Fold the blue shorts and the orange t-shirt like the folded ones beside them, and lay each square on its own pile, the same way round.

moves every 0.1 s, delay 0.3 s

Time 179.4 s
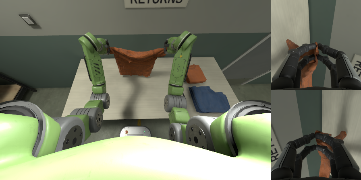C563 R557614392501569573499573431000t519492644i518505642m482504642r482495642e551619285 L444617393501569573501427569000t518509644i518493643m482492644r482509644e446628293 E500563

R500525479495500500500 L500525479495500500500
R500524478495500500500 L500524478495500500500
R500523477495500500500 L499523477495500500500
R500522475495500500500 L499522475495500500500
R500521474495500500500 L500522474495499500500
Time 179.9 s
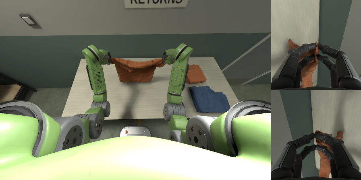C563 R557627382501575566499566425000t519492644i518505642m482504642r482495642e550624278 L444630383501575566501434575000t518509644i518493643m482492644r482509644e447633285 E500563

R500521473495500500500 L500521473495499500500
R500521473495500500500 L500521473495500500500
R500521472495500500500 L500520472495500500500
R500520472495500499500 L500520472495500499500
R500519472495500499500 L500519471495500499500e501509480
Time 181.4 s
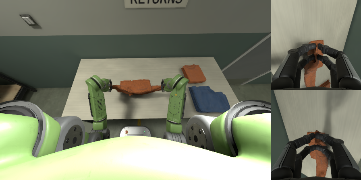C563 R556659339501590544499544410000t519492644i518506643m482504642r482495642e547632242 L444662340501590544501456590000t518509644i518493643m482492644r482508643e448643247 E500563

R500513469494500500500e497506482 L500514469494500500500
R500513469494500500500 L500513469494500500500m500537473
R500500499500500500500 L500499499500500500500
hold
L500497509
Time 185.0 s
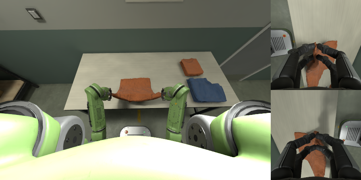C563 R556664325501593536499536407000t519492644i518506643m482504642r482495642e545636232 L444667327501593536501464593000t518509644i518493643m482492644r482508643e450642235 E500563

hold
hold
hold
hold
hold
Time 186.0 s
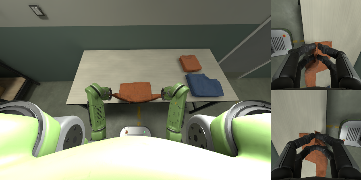C563 R556665325500594535499535406000t519492644i518506643m482504642r482495642e545636233 L444667326501594535501465593000t518509644i518493643m482492644r482508643e450642236 E500563

hold
hold
hold
hold
hold
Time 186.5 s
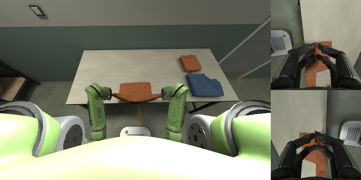C563 R556665324500594535499535406000t519492644i518506643m482504642r482495642e545636232 L444667326501594535501465594000t518509644i518493643m482492644r482508643e450642234 E500563

hold
hold
hold
hold
hold
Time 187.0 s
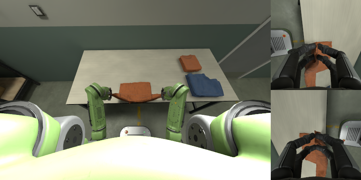C563 R556665324500594535499535406000t519492644i518506643m482504642r482495642e545636232 L444667326501594535501465594000t518509644i518493643m482492644r482508643e450642235 E500563

hold
R500507499 L500505500
R499514500 L500511500
R499517500499500500500 L500513500499500500500
R499516500 L500514500
R499516501 L500514501
R499516501 L500513501
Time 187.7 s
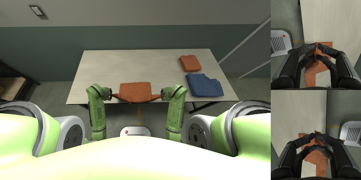C563 R556670325500594534499534406000t519492644i518506643m482504642r482495642e545637231 L444671326501594535501465594000t518509644i518493643m482492644r482508643e450642234 E500563

R500515500499500500500 L500513501499500500500
R500515500 L500513501
R500515501 L500514502
R499516501 L500514501499500501500
R500515502500501500500 L500514502
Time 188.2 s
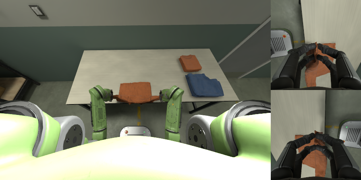C563 R556677325501594533499533406000t519492644i518506643m482504642r482495642e545638231 L444678327501594533501467594000t518509644i518493643m482492644r482508643e450642233 E500563

R500515503499501500500 L500514502
R500515504499500500500 L500515504499500500500
R500515505 L500515505
R500516505499500500500 L500515506
R500515506 L500515506
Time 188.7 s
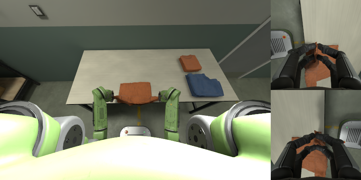C563 R556687327501595532498532405000t519492644i518506643m482504642r482495642e545639232 L444687329500595532502468595000t518509644i518493643m482492644r482508643e450643234 E500563

R500514508 L500514507499500500500
R500513508499500500500 L500514508
R500512508 L500513508499500500500
R500512508498500500500 L500512509498500500500
R500511509498500500500 L500511509497500500500
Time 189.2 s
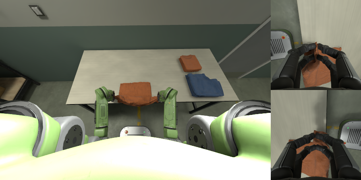C563 R556695331501595530499530405000t519492644i518506643m482504642r482495642e546640236 L444695332500595530502470595000t518509644i518493643m482492644r482508643e449644237 E500563

R500510511498500500500 L500510510497500500500
R500510511497500500500 L500510511498500500500
R500510512497500500500 L500510512498500500500
R500509513497500500500 L500509513497500500500
R500508513497500500500 L500508514497499500500
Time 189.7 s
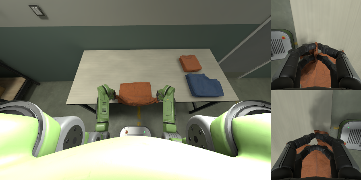C563 R556701336501597526498526403000t519492644i518506643m482504642r482495642e547641243 L444701338500597526502474597000t518509644i518493643m482492644r482508643e449644245 E500563

R500508514497500500500 L501508514497499500500
R501507514498500500500 L500507513497500500500
R501504508499500500500 L500503508
R500500502
hold
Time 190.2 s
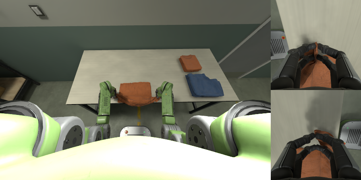C563 R556706344500598521498521402000t519492644i518506643m482504642r482495642e548641254 L444706345500598520501480598000t518509644i518493643m482492644r482508643e448644255 E500563

L500499498
hold
Rm500467477r500533477
Rt499524485i500468478m500468478r500532478
Rt499523487i500469480m500470480r500530481 Lt501475485i500533477m500536475r500465476
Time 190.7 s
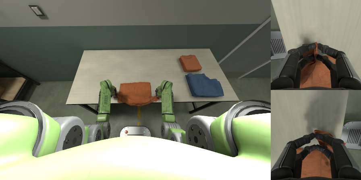C563 R556706344500598520498520402000t519492644i518506643m482504642r482495642e548641255 L444706346500598520502480598000t518509644i518493643m482492644r482508643e448644257 E500563

Rt499517491i500476487m500477487r500523487 Lt501479489i500528483m500531481r500470482
Rt499513494i500482491m500482491r500517491 Lt500482490i500525485m500528483r500473484
Rt500510496i500486494m500487494r500513494 Lt500486493i500520489m500523487r500478488
R500499499t500502499i500498499m500498499r500502499 L500499499t500495498i500506497m500509496r500492497
Rt500495502i500508503m500508503r500492503 Lt501504502i500494502m500496501r500505502
Rt500494502i500510503m500510503r500490503 Lt501506502i500491503m500493502r500507503
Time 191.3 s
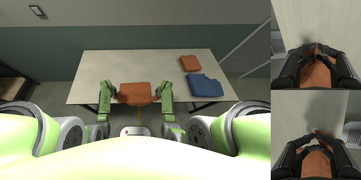C563 R556706344500598520498520402000t519491645i518505643m482505643r482495643e548641255 L444706346500598520502480598000t518509644i518493643m482491644r482508644e448644256 E500563

Rt500493502i500511504 Lt500507502i500490503m500492502r500508503
Rt500497500i500506501 Lt500504502i500494503m500495502
R500499499t500499500i500502500 Lt500501501i500498501m500498501r500502501
Rt500499500i500501500m500502500r500498500 Lt500502500i500498500m500498500r500502500
Rt500498500i500502500m500503500r500497500 L500499499
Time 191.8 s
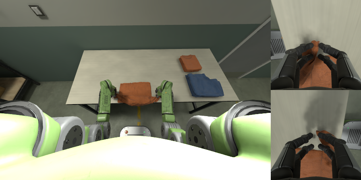C563 R556706344500598520498520402016t519484647i518516647m482515647r482485646e548641255 L444706346500598520501480598017t518516647i518484647m482484647r482516647e448644256 E500563

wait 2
R500499499t500498500i500502500m500502500r500498500 L500499499t500501500i500499500m500498500r500502500
Rt500497500i500503500m500503500r500497500 Lt500502500i500498500m500497500r500503500
Li500498500
L499499499i500498500
Rt500498500i500502500m500502500r500498500 Lt500501500r500501500
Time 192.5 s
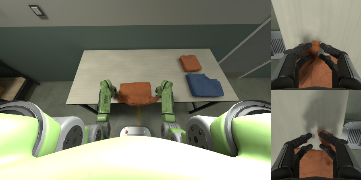C563 R556706344500598520498520402021t519481646i518518647m482518647r482482646e548641255 L444706346500598520501480598021t518519647i518482647m482482647r482518647e448644256 E500563

R500499499t500498500i500503500m500503500r500497500 L500499499t500503500i500497500m500497500r500503500
Rm500502500
Lm500498500
Rt500498500i500502500m500502500r500498500 Lm500499500
Rt500497500i500502500m500503500r500497500 Lt500503500i500497500m500497500r500503500
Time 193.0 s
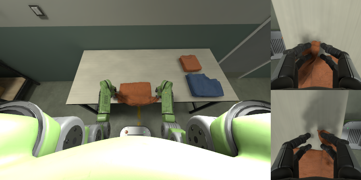C563 R556706344500598520498520402028t519478646i518522647m482522647r482478647e548641255 L444706346500598520501480598027t518522647i518479647m482478647r482521647e448644256 E500563

R500499499i500502500r500498500 L500499500
Lm500498500
L500499499
hold
hold
hold
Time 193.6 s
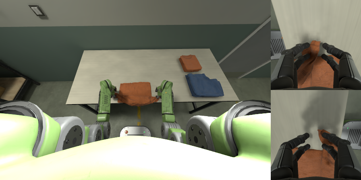C563 R556706344500598520498520402034t519475647i518525647m482525647r482475647e548641255 L444706346500598520501480598035t518526647i518475647m482475647r482525647e448644256 E500563

hold
R501491501497503501500t500499500i500501500m500501500r500499500 L499491501497503500500i500499500m500499500r500501500
R503482502494505501500 L497482502495506500500t500501500
R503478503493506501500t500499500i500501500 L496478503494507501500i500499500
R503479503493507501500t500499500i500502500m500501500r500498500 L497479503493507501500t500502500i500498500m500498500r500501500
R503479503493507501500t500499500 L497479503493507501500t500501500m500499500
R503478503493507501500t500498500m500502500 L497478502493506501500t500501500m500498500r500502500
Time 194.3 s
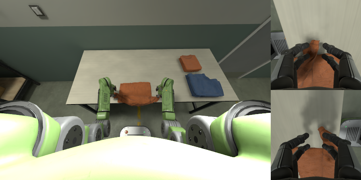C563 R557701345500599515494515401036t519474647i518526647m482526647r482474647e549641258 L443701347501599516507484599036t518526647i518474647m482474647r482526647e448643259 E500563

R504478502493506501500 L497479502493506501500
R504480502493506500500m500501500 L497481502493506500500
R502488501 L498487501495504500500
hold
hold
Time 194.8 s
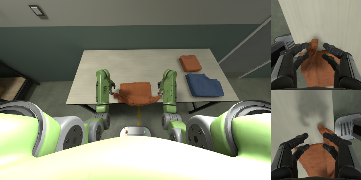C563 R559689346500600502480501402040t519472647i518528647m482528647r482472647e550636269 L441690348500600502520498598039t518528647i518472647m482472647r482528647e447640271 E500563

hold
R496498503500507500500 L502499503500507500500
R493498508500513500500 L505498507500513500500
R491498510500515500500 L507497509500515500500
R491498510500515500500 L507497509501515500500
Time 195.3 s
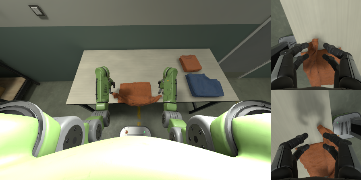C563 R558688347500600500475500403040t519472647i518528647m482528647r482472647e550636271 L442688349500600500525500597040t518528647i518472647m482472647r482528647e447639273 E500563

R491497510500516501500 L506497509501516500500
R491497510500516501500 L506497508500516500500
R491497509500515500500 L506497507500515500500
R491497509500515500500 L506497508501515500500
R492497510500515500500 L506498508500515500500
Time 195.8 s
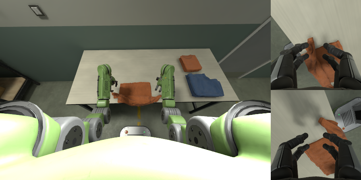C563 R553687353499600500449499414040t519472647i518528647m482528647r482472647e549634276 L445687353500600500551500586040t518528647i518472647m482472647r482528647e447637277 E500563

R491498510500515500500 L507497509500515500500
R491497510500516500500 L507497509501516500500
R491497510500516500500 L506497508501516500500
R491497510500515500500 L506497508500515500500
R491497510501515500500 L506497508500515500500
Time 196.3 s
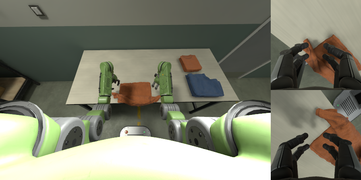C563 R549686358500600499427499432040t519472647i518528647m482528647r482472647e548632282 L449686358500600500573500568040t518528647i518472647m482472647r482528647e449635282 E500563

R492497510501515500500 L506497508500515500500
R492497510500515500500 L506497508501515500500
R491497510500515500500 L507497508501515500500
R491497509500515500500 L507497508500515500500
R491497510501516500500 L506497508500515500500
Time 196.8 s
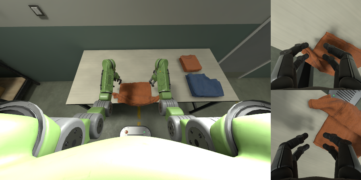C563 R545685364500600500412500453040t519472647i518528647m482528647r482472647e547631286 L451685363500600500588500547040t518528647i518472647m482472647r482528647e449633286 E500563

R491497510500516500500 L506497508500516500500
R491497509500515500500 L506497508500516500500
R491497509500515500500 L506497508500515500500
R491497509501515500500 L506497508501515500500
R492496509501514500500 L506497507501514500500
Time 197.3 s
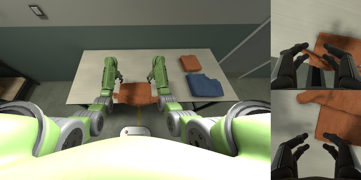C563 R539684370500600499402500482040t519472647i518528647m482528647r482472647e544627293 L455684368500600500599500517040t518528647i518472647m482472647r482528647e451630291 E500563

R495498505500509501500 L504498504500509500500
hold
hold
hold
hold
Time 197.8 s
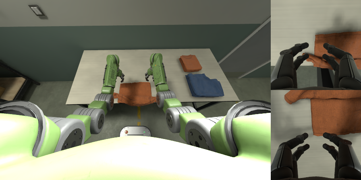C563 R536683374499600499400499502040t519472647i518528647m482528647r482472647e543625297 L458683371500600500600500498040t518528647i518472647m482472647r482528647e452627294 E500563

R500504499e500504502 L500504499e500506502
R500512499e500513502 L500512499e500515502
R500521499e500521501 L500520499e500522501
R500524499e500524502 L500524499e500524501
R500526499e500524501 L500526499e500524501
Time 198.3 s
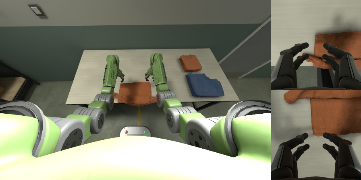C563 R536683374499600499400499502040t519472647i518528647m482528647r482472647e543624297 L458683372500600500600500498040t518528647i518472647m482472647r482528647e452628295 E500563

R500523499e500523502 L500524499e500523502
R500518498e500520502 L500518499e500520502
R500509499e500512502 L500509499e500512502
Re500503502
hold
